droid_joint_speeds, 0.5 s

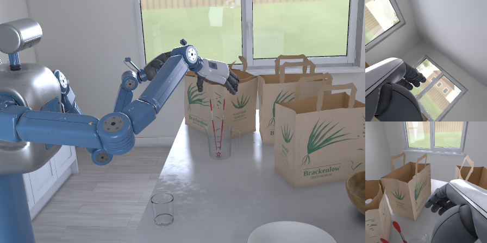R joints 82 8 -58 79 60 -66 65, 845 229 358, -6 61 -79, 98 18 6, 115, tips 21 -1 177, 30 134 178, 5 134 178, -18 135 173, -39 135 152. L joints 13 20 20 141 8 -51 92, 667 424 443, 91 -39 13, -34 -89 -31, 136, tips 21 15 175, 30 -148 177, 6 -149 178, -18 -150 173, -40 -147 146. Torso joints 396. Camera 989 -1643 844, -15 93 -32, 99 14 -6

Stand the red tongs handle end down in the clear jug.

done
